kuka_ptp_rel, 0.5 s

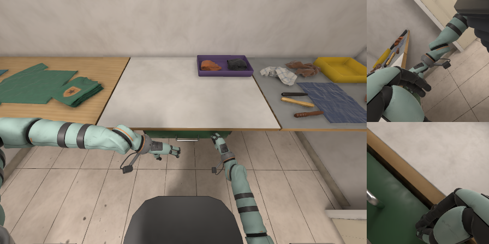R joints -7 1 -6 101 123 -17 -115, 469 -155 753, 78 23 -57, 55 16 82, 0, tips 12 35 103, 18 42 105, 3 40 105. L joints 71 65 -87 133 66 -30 18, 329 60 843, 2 -17 -99, -13 98 -17, 60, tips 13 -3 105, 18 -76 105, 3 -76 105. Torso joints 216. Base. Head 0 45. Camera 154 1 1328, 58 0 -81, 0 -100 0

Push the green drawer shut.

R: PTP_REL {A1 0.71, A2 -0.01, A3 0.21, A4 -0.64, A5 -0.08, A6 0.02, A7 0.12}
R: GRIP(0.2)
